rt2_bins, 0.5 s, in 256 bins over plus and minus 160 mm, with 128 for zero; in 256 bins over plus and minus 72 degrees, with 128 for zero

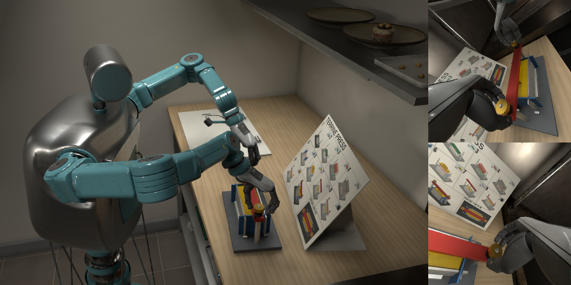R 565 -111 160, 0 0 -100, 98 -19 0, 36, tips 15 21 125, 24 72 125, 6 72 126. L 507 135 156, 0 1 -100, -81 58 1, 36, tips 15 -21 124, 24 -72 126, 6 -73 126. Base. Camera 545 -1025 893, -11 86 -50, 99 12 0

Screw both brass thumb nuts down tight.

0 128 128 127 128 128 214 157 128 128 128 128 128 128 128 128 128 128 128 128 127 127 214 159 128 128 128 128 128 128 128 128 128 128 128 128
